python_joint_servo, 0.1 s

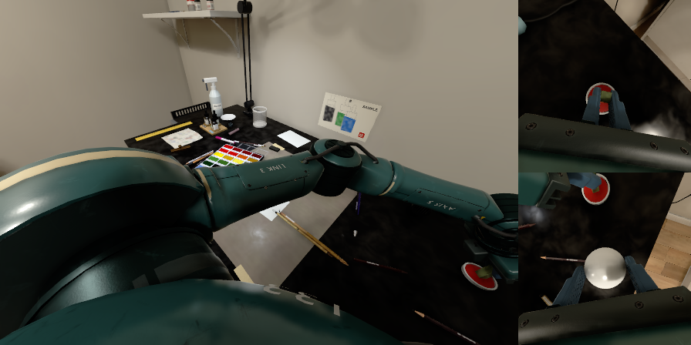R joints 111 70 -118 120 -93 64 18, 434 -277 100, 25 15 -96, 52 -86 0, 64. L joints 83 -12 -97 50 -98 47 11, 572 -203 58, 33 -46 -82, -81 -59 0, 14. Torso joints 290. Base. Head 46 41. Camera 88 60 476, 52 54 -66, 72 -70 0
right.servo_j([1.946, 1.219, -2.059, 2.088, -1.621, 1.109, 0.322])
right.gripper.move(0.064)
left.servo_j([1.446, -0.208, -1.692, 0.868, -1.715, 0.825, 0.200])
left.gripper.move(0.014)
torso.move(0.290)
base.move(0.000, 0.000, 0.000)
head.move(0.799, 0.722)

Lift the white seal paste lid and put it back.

right.gripper.move(0.055)
left.servo_j([1.445, -0.209, -1.692, 0.866, -1.715, 0.825, 0.199])
left.gripper.move(0.000)
